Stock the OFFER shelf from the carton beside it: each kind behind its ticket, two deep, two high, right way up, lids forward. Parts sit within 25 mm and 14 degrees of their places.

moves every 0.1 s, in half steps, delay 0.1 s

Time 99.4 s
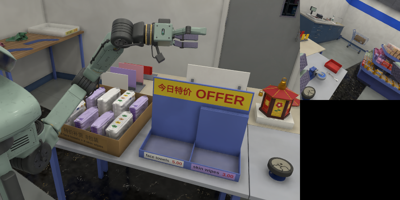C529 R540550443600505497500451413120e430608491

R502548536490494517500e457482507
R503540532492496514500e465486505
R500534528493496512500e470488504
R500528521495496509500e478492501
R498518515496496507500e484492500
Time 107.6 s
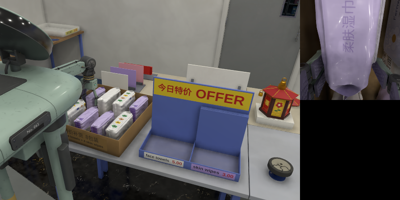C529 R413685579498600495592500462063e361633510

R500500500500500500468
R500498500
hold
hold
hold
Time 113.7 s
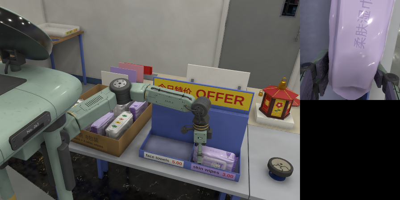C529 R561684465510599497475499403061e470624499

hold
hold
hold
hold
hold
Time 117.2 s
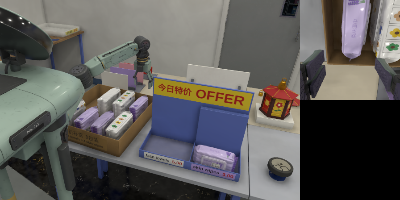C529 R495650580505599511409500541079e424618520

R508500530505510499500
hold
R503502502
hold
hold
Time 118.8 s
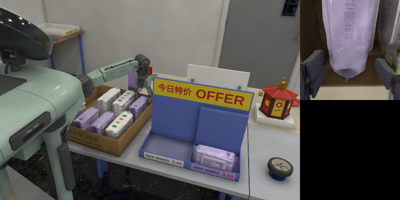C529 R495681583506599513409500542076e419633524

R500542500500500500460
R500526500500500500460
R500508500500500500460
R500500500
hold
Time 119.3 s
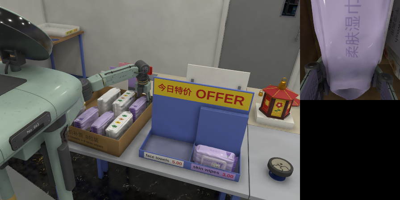C529 R495686583506599513409500542044e418637524

hold
hold
hold
hold
hold
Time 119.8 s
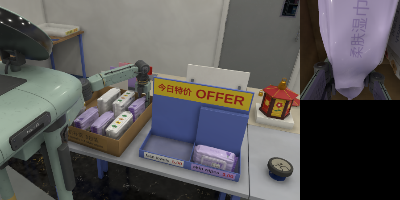C529 R495686583506599513409500542032e418637524

hold
R498478499500496500500e501480498
R498450496500490500500
R498420496500488500500
R499402495500490500500
R500382496
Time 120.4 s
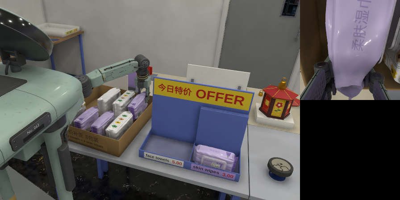C529 R495672583505599514406500535031e419629523

R499374495499496502500e532430481
R491378476497488501500
R481394450497474501500
R465434420496456500500
R454468395494444499500e418480499
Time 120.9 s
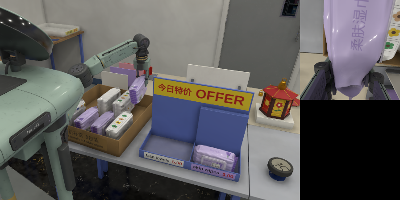C529 R491644573503599514401501517031e417615520

R448492378494438499500e407486497
R447498368492434498500e412488493
R450502363492434498500e425488489
R456504359492434498500e435486485
R477504360493436496500e458482485
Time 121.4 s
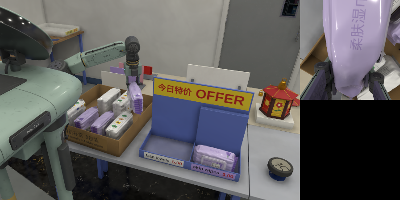C529 R478644539499599512408504461031e394611518

R497504360491438495500e483474486
R529506369492444493500e517472491
R556508382494450494500e548466493
R584508405496458495500e578468497
R603508425497468494500e601492505
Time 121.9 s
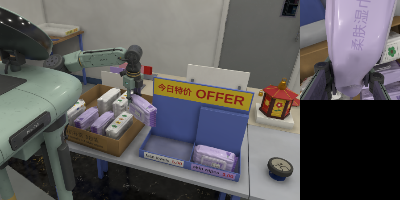C529 R490645506497600509439505421031e401602515

R614508446497476494500e615514509
R621508454498480492500e617514501
R623508458500482493500e615502485
R621506459500482493500e609498475
R621506459500482493500e608500468
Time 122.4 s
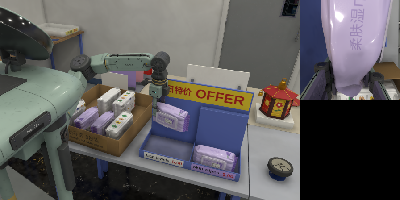C529 R521648494499600507454506411031e432603512

R622508460501482491500e608504461
R623508458502484492500e608508453
R621508459502484492500e605512445
R622512460501482491500e605516438
R616518463500484493500e596522433
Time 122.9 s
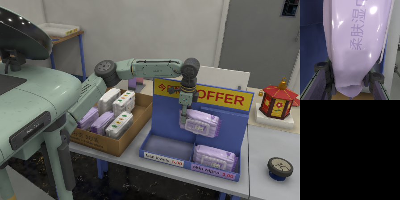C529 R549650485502600508468509406031e461606499

R600528470501486494500e584526438
R579542479501490494500e562530453
R547558495e530534485
R520570505499498497500e509536508
R505572507497500498500e497534521
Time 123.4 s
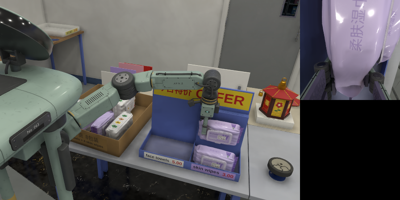C529 R566662480503600509475509404031e475614489

R501568503494500499500e494534522
R500560500494500499500e496532519
R499554497493500500500e499530513
R498550496493500500500e496530514
R498544496493500500500e496522511
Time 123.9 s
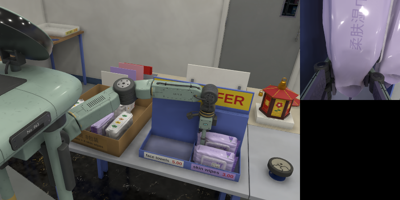C529 R565680480502600503476503403031e475622493

R499536497
R501528498497500498525
R501518498
hold
hold
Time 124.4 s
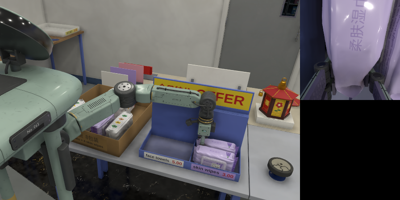C529 R565685480502600501476501403031e475626494

R500498500500500500500
hold
hold
hold
hold
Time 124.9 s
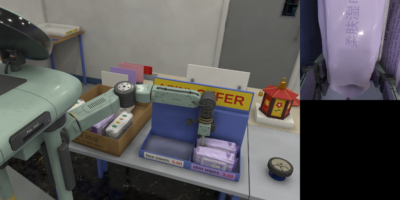C529 R565685480502600501476501403057e475626494

hold
hold
hold
hold
hold
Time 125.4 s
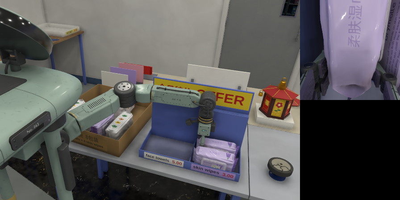C529 R565685480502600501476501403056e475626494

hold
R500476500
R498450499
R496424495
R491414492500502500522e494454490
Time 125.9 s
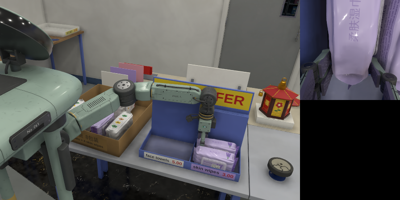C529 R565673479502600501475501403057e475622493

R469406489500504500500e476444502
R440414491500508500500e457446523
R408438507499514502500e424458551
R389466524501518503500e405472565
R375484537501520503500e390482571
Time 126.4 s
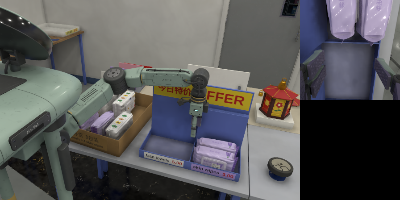C529 R547657480502600502467502406078e460610502

R373490536498520503500e388490562
R374492538498520503500e387494553
R374492538500520504500e387498544
R371490539500520504500e382500536
R371490539500520504500e379506530
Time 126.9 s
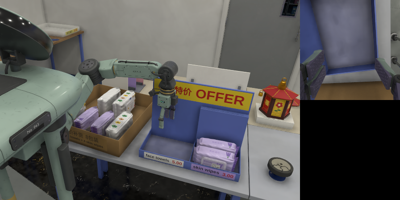C529 R514654490501600502450502413079e428608515

R375492537500520504500e381512522
R376492539500522504500e381516515
R374490543500526504500e379522506
R376492547498530503500e380530500
R380494553500536504500e377516485
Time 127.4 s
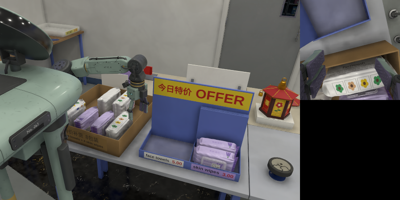C529 R482652501500600502432501426078e397613519

R384494560501542503500e378504471
R388494567501548503500e382500460
R389496577501556503500e388502454
R396498581501562503500e403500451
R404498583503566502500e420502454
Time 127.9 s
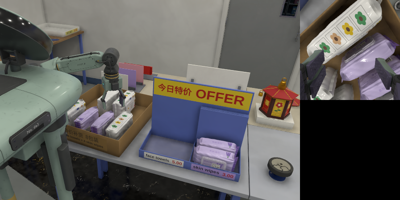C529 R451650521500600503405501469078e367614509

R405500589503572502500e430500453
R411500590503572502500e444506461
R419500585502570501500e457500466
R427500575502564501500e467508477
R444500558503548502500e479514488
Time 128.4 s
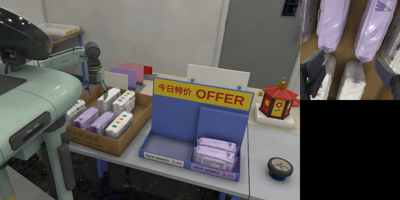C529 R431650541502600504403501525079e353615499

R463502541502532501500e487506490
R483500522502518501500e493494492
hold
R500500500
hold
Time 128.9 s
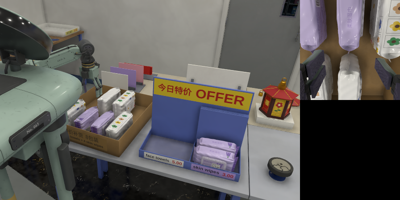C529 R425650546502600505408500540079e351616498

hold
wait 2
R501524498
R501552498
R500578500500498500500e487538502
R499588502e483538497
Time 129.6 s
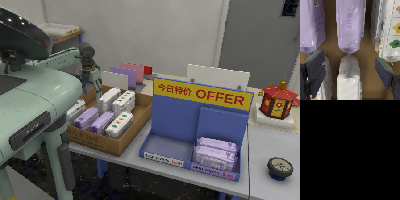C529 R426657546502600505408500539079e349621498

R500588500e487540499
R500580500e488540500
R500568500e489534498
R500562500500500500460
R500552500500500500460
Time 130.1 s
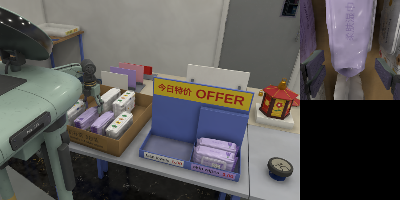C529 R425680546502600505408500539078e347630498

R500544500500500500460
R500526500501500498460
R500510500500500500461
R500500500500500500500
R500500500
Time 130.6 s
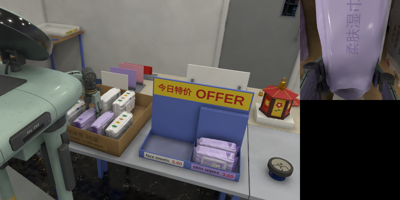C529 R426686546502600505408500539044e346634499

hold
hold
hold
hold
hold
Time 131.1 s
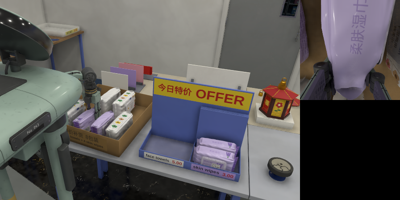C529 R425686546502600505408500538032e346634498

R498484499490494506493
R499462497481490510504e529464521
R501434498481490510500e534452522
R501410498484492507500e534430513
R501384498491494504500e528406495
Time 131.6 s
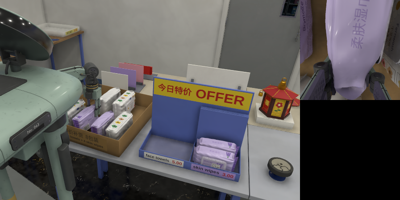C529 R425677546497600494406499533033e352624502

R506376494495496501500e527412490
R526390476497488501500e526436494
R548414456497478501500e528452500
R564450440498470499500e525470505
R574474427498464499500e522478506
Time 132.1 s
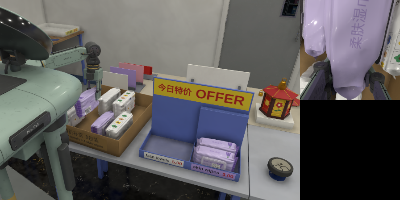C529 R432650540497600491402499521032e358608500

R578492425497462498500e525474505
R582496425498462496500e529480510
R584496426498460496500e535498523
R587496430498460496500e545512535
R591496435498460496500e557516542
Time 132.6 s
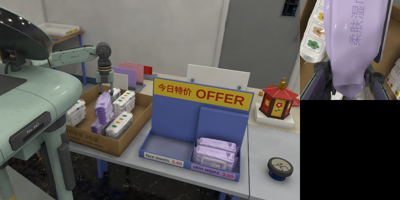C529 R453648520502600491401501486032e367605505

R594496441498462496500e565518544
R595496446498462496500e573508537
R598496450500462496500e582504533
R602494455500460496500e590504531
R603494458500462496500e598510531
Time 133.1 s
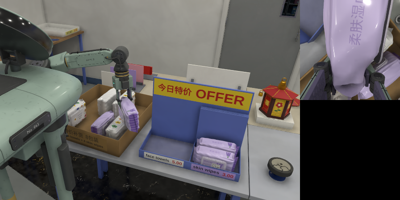C529 R478647505507599493412503454032e388606514

R606496460499462497500e601504521
R607496458500462496500e607506515
R609494459500462496500e608500505
R610494457500462496500e613508500
R610496457502462497500e613500489
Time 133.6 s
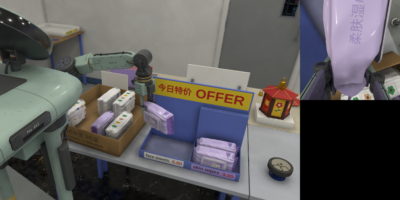C529 R509646493511599497435505424032e417607517

R611496455502460497500e615504481
R612494454502460497500e615506472
R611494455502462497500e611498460
R614496455502462497500e606488448
R618496455503462495500e606486436
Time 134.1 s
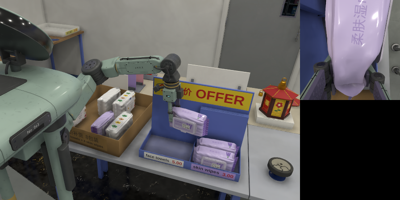C529 R538645481511599503465507407032e448606507

R612498461503464495500e599494432
R607500471503468495500e594502429
R593508496502474497500e574510439
R572520519502480497500
R544534532
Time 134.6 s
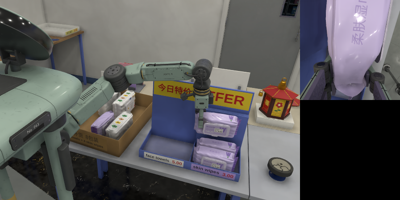C529 R564648476510599508490509401032e471608490

R522546534
R507546525
R500544512
R498536503e492512514
R499528502e495506509
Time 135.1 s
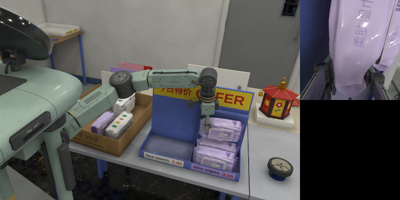C529 R566658480511599508491509401032e472614493

R500514500
R500506500499500497524
hold
hold
hold
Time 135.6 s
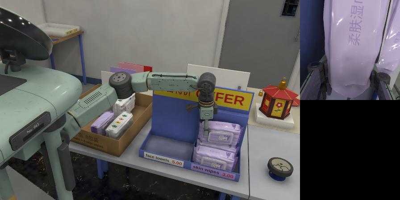C529 R566661480512599508491509401049e471614494

hold
hold
hold
hold
R500486500
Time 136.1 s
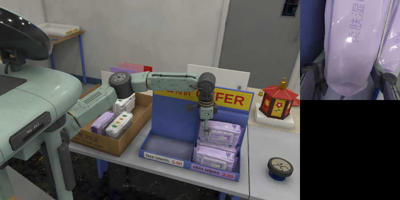C529 R566661480513599508492509401056e471614494

R497470501
R497462501
R497462501
R498464499501500503500
R498464499
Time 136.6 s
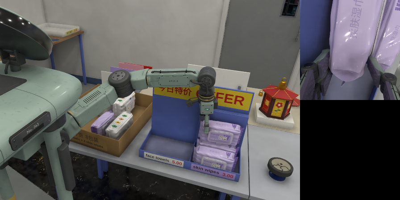C529 R566654481512599508492509401056e472611492

R498464499
R498464499e498478487
R495460493
R491454483
R490456478
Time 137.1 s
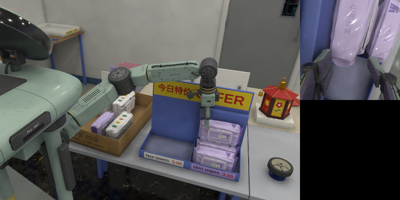C529 R565643479512599508491509401056e472606488

R489462480
R494478487
hold
hold
R500500500
